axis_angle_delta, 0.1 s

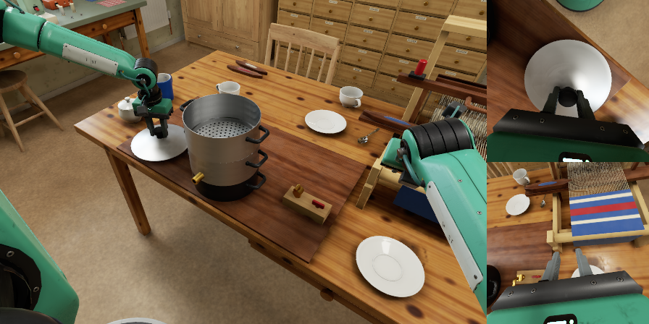R 721 -328 221, 61 12 -78, 18 -98 -1, 32. L 574 367 57, 0 0 -100, -51 86 0, 33. Base. Camera 161 -357 661, 55 48 -68, 65 -76 0

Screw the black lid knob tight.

right position: 0.0 0.0 0.0; rotation: 0.95 0.30 -0.11 0.1
left position: 0.0 0.0 0.0; rotation: 0.38 0.47 0.80 1.3; gripper: 6.2
base: 0.0 0.0 0.0
